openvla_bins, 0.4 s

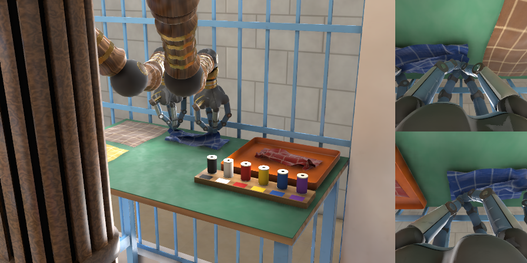R 65 -11 1754, 12 87 47, -25 -44 86, 0, tips 0 0 179, 13 1 172, 2 13 175, -13 2 171. L -97 -30 1829, 11 88 46, -96 21 -18, 0, tips 0 6 179, 11 -1 180, 0 -10 179, -13 -4 179. Base. Camera 618, -2 -94 -33

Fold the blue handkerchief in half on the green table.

132 130 137 131 129 126 0 128 128 128 128 128 128 128 128 128 128 128 128 132 130 135 129 128 128 0 128 128 128 128 128 128 128 128 128 128 128 128 128 128 128
